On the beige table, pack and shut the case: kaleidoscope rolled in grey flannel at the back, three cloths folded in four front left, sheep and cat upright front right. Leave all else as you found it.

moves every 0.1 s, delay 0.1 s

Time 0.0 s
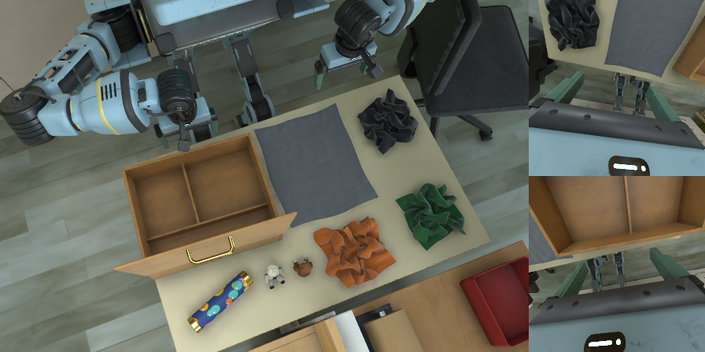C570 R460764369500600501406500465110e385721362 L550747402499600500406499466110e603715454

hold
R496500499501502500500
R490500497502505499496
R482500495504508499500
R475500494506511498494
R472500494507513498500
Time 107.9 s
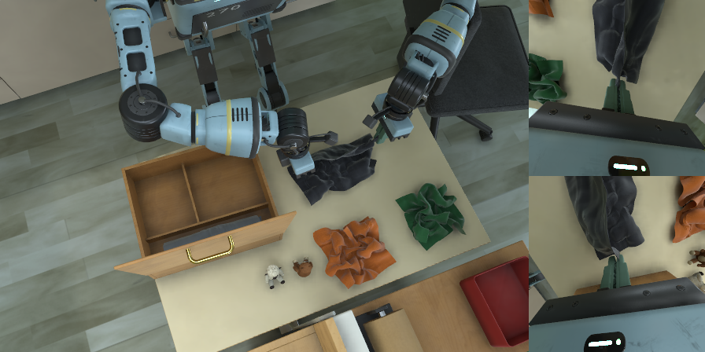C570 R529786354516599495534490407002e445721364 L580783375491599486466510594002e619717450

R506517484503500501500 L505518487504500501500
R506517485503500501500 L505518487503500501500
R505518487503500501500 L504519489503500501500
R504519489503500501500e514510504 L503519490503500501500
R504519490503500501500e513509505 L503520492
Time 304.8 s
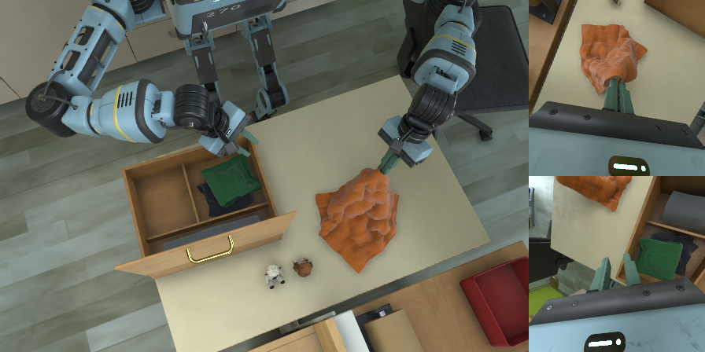C570 R498756360555583497445533423024e394728369 L575761350473590467444513581002e614721442

R509495504494491493500 L501480520504504493500
R509496503494491493500 L501480520504503493500
R509496504494490493500 L501480520503503494500
R510496504494490493503 L500480520503503494500
R510496504494491493500 L500481520503503494500
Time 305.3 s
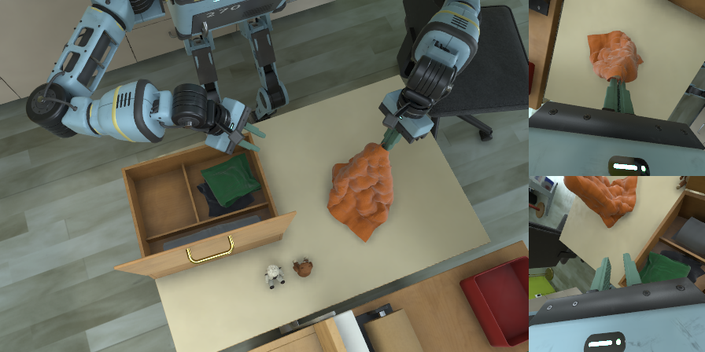C570 R503754362566575499465530411024e393731370 L575750362483595474451515586002e616714445

R511497505494491493500 L500480519503503494500e502484506
R511497505494491493500 L500479519503503495500
R511497505494491493500 L500479518503503495500
R511497505494491493500e502504500 L499479517503503494500
R511497505494491493500e502503500 L499478515503503494500
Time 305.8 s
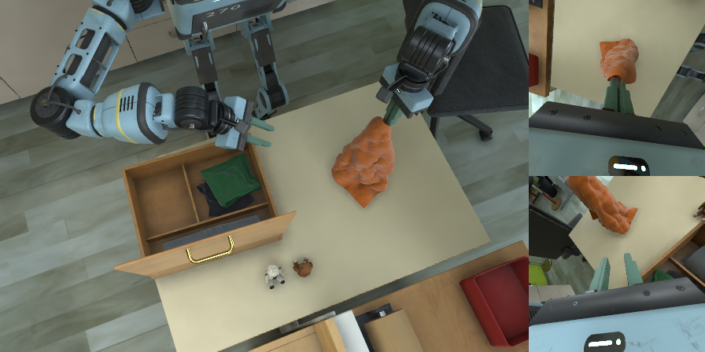C570 R509752365575566503484523404027e394734370 L575739372492598480457515589002e617706448

R512497505494490493500 L498476514503503494500
R512498506494491493503 L498476513503503495500
R512498506494491493500 L498476512503503495500
R511497506494491493500 L499474511503502495500
R511497506494491493500 L499473509502502495500e493477501
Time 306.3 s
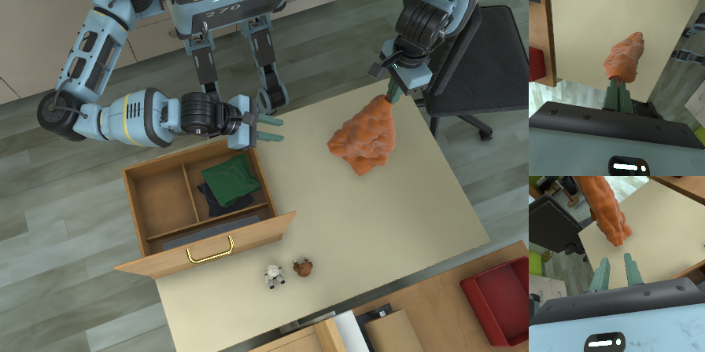C570 R516751368582556510504512401027e396738370 L574725380501599485464514592002e614698447

R511498506494492493500 L499474507502502496500e492472504
R510498506495492494500 L499473505502501497500e491473504
R509499506495493495500 L499473503e492477504
R507500504496495496500 L499479501e494484503
R505500503498496497500 L500486501
